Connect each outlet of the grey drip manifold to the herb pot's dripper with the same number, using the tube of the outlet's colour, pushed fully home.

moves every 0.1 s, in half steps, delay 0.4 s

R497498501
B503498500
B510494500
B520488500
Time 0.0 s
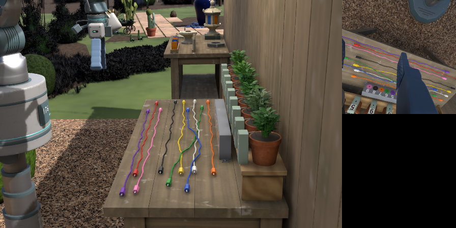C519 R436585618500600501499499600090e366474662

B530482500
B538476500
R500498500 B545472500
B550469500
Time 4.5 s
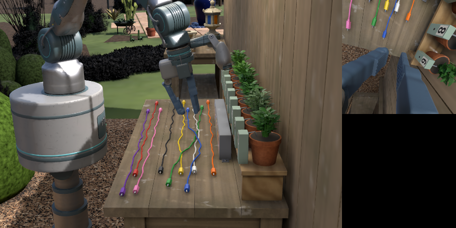C519 R511600532522598500598478498022e440490594

hold
hold
R497496503
R497494503
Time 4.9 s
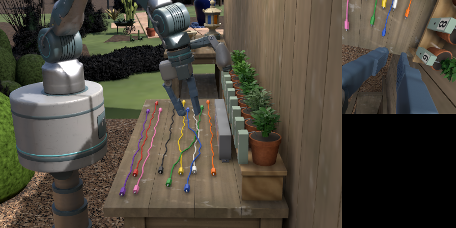C519 R512600531522597498597478494022e441491594

R497494503
hold
hold
R497498503
R497504503e503510497
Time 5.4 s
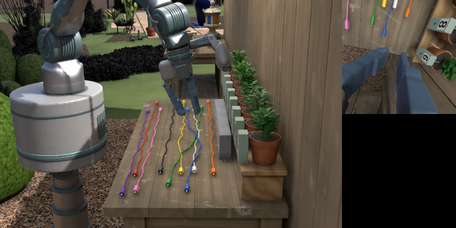C519 R512600531522597498597478494022e441490594

R497514501e503522497
R497526501e503534497
R497536501e503542497
R497546503e504548495
R499550504e506550494
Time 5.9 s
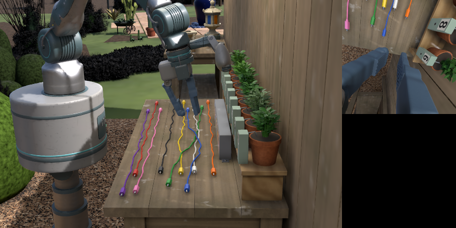C519 R512601531522597498597478494022e441492594

R499542504e504546495
R497536501e503544497
R497536501e501544496
R497538501e503546497
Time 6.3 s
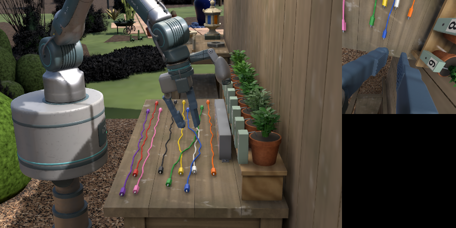C519 R511610531522597498597478494022e441499594

R499538502e503546497
R499538504e503546497
R497538503e503546497
R497538501e501546496
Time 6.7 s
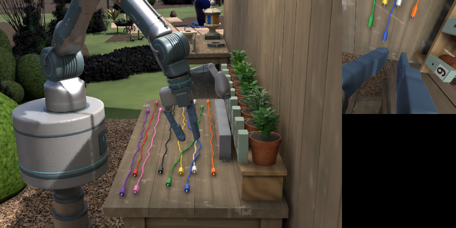C519 R512619531522597498597478494022e441508594

R497538501e503546497
R497538501e503546497
R497538503e503546497
R499538504e503546497
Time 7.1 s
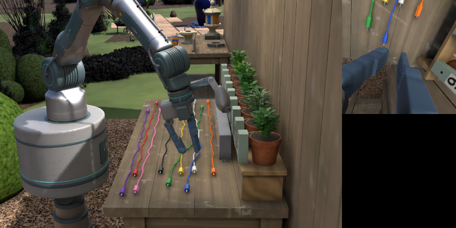C519 R512630531522597498597478494022e441519594

R499534502e503544499
R497526501e500542500
R497516501e500530500
hold
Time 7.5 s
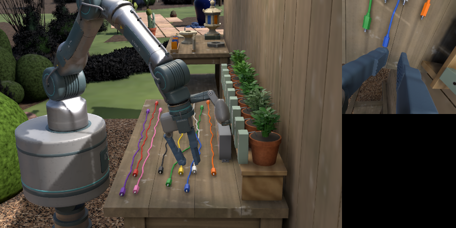C519 R511638531522597498597478494022e441526594

hold
hold
hold
hold
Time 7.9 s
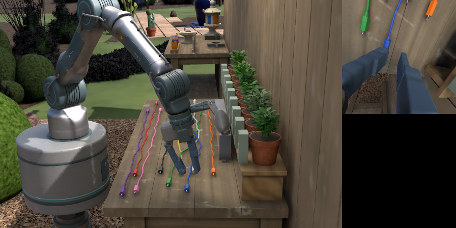C519 R512643531522597498597478494022e440534594

R495512509500502500500
R491530516
R489542520501502498500
R487546519501504498500
R489542515
